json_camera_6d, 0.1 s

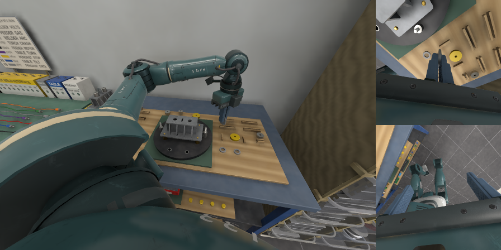R 325 101 31, 0 77 64, 66 49 -58, 110. L 143 -28 509, 0 77 64, 84 -35 42, 4. Base. Head 49 40. Camera 441, 0 -77 -64
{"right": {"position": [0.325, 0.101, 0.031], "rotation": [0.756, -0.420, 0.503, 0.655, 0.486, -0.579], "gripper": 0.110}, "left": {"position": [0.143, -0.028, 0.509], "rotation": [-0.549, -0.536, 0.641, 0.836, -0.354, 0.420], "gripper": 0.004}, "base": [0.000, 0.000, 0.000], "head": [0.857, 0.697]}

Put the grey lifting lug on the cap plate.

{"right": {"position": [0.325, 0.101, 0.030], "rotation": [0.756, -0.420, 0.502, 0.655, 0.485, -0.579], "gripper": 0.110}, "left": {"position": [0.085, -0.046, 0.501], "rotation": [-0.314, -0.602, 0.734, 0.949, -0.200, 0.242], "gripper": 0.000}, "base": [0.000, 0.000, 0.000], "head": [0.856, 0.697]}
